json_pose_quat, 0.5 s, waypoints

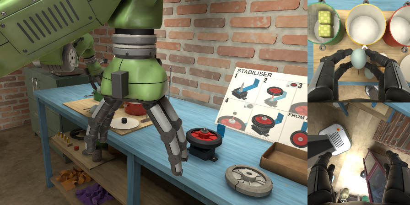R 367 -122 219, 2 4 -100, 93 -38 1, 126, tips 18 -74 147, 18 74 147, -18 74 147, -18 -74 147. L 147 691 118, 26 26 -93, 70 -71 0, 28, tips 19 21 146, 18 -22 146, -18 -21 146, -18 21 146. Base. Camera 380 -432 396, 4 95 -29, 100 -3 4
{"right": {"position": [0.367, -0.122, 0.219], "rotation": [0.010, -0.830, -0.557, -0.022], "gripper": 0.126, "thumb": [0.018, -0.074, 0.147], "index": [0.018, 0.074, 0.147], "middle": [-0.018, 0.074, 0.147], "ring": [-0.018, -0.074, 0.147]}, "left": {"position": [0.147, 0.691, 0.118], "rotation": [0.072, -0.909, -0.374, -0.170], "gripper": 0.028, "thumb": [0.019, 0.021, 0.146], "index": [0.018, -0.022, 0.146], "middle": [-0.018, -0.021, 0.146], "ring": [-0.018, 0.021, 0.146]}, "base": [0.000, 0.000, 0.000]}

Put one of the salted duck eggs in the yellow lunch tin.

{"right": {"position": [0.368, -0.122, 0.219]}, "left": {"position": [0.239, 0.754, 0.120], "rotation": [0.072, -0.910, -0.370, -0.174], "gripper": 0.013, "thumb": [0.019, 0.010, 0.142], "index": [0.018, -0.003, 0.139], "middle": [-0.018, -0.005, 0.140], "ring": [-0.018, 0.004, 0.140]}}
